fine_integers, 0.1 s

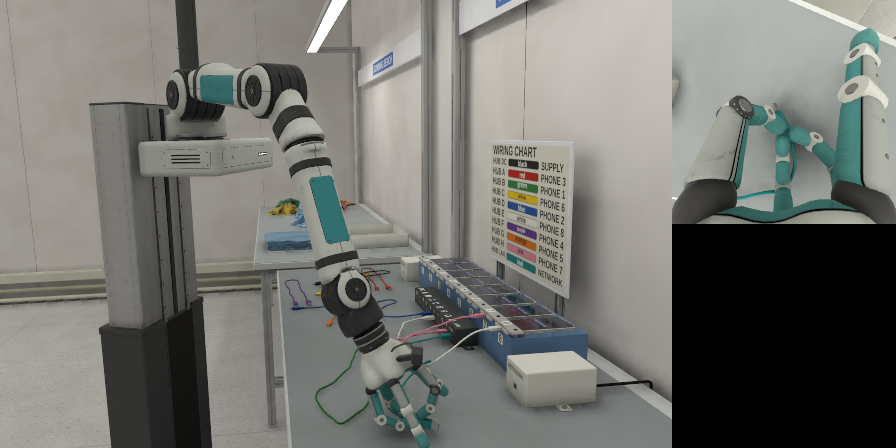R 634 -337 874, 50 -3 -86, -86 5 -50, 10, tips 0 -11 130, 101 -33 139, 9 10 132, -10 10 132, -93 -30 143. Base. Camera 758 -1249 1366, -27 95 -16, 96 27 -3
63393,-33664,87406,-18686,19898,-5351,985,0,-1104,13010,10084,-3305,13930,898,1016,13201,-965,1038,13194,-9309,-3019,14328,0,0,0

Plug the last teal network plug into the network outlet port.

62664,-34624,87384,-18733,19842,-5328,0,0,-1116,13077,10200,-3352,13873,639,951,13074,-730,974,13053,-9300,-3005,14333,-16,21,0
